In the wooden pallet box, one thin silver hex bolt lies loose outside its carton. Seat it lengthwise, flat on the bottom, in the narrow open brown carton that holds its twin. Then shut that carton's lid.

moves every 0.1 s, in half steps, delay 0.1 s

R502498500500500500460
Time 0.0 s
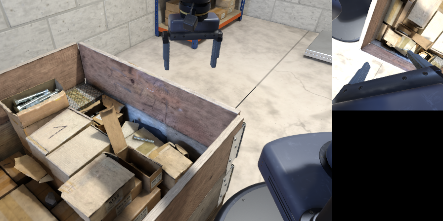C539 R519589401500600500401500488110e574483358

R496512503500496500460
R490536510500488500460
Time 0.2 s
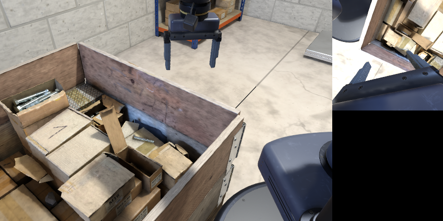C539 R519589401500600500401500488100e574483358

R483562518502478500460
R476582523502470500460
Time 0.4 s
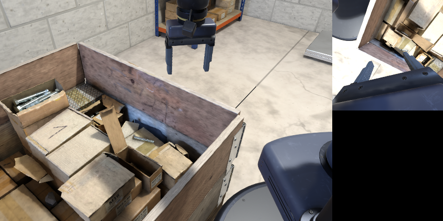C539 R517594403501600500402501482082e572484360

R473590526502466500462
R471598529502466498500
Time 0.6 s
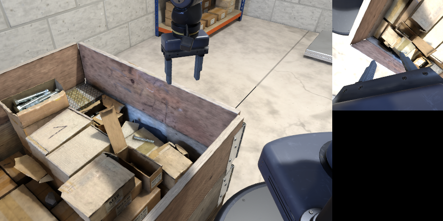C539 R514604405501600501405501470064e566488365

R471598529502466498500
R471596529502466500500
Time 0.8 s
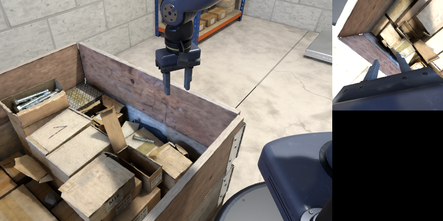C539 R511615408502600501409503458046e559494370

R471594529502466500500
R473594528502466500500
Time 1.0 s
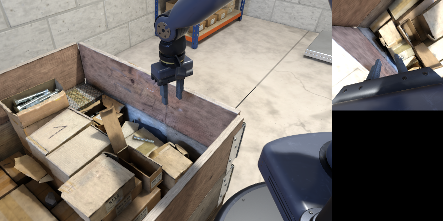C539 R507626412503600502416503446040e552502375

R473594526502464500500
R471594527502464500500
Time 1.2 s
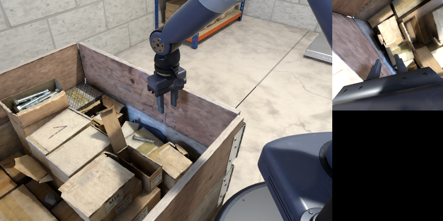C539 R504637415503600503424504436040e546510380

R471590527502466500500
R473580526502468500500
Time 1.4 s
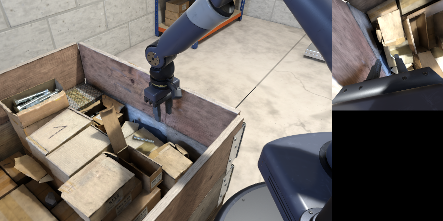C539 R501647418503600503433504426040e541519383

R473580528502466500500
R470584531502466500500
